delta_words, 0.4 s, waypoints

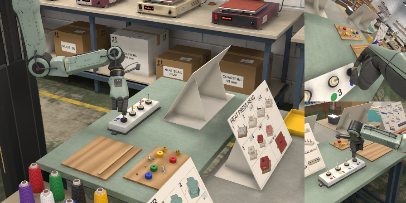R -144 908 1766, 0 100 0, 9 0 -100, 4, tips 22 38 128, 24 69 131, 8 54 76, -13 52 67. Base. Camera 988, -1 43 90, 100 2 0

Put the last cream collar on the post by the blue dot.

R left 1 down 24 close 4t500502499i501496498m500499503r500498503 B500500500
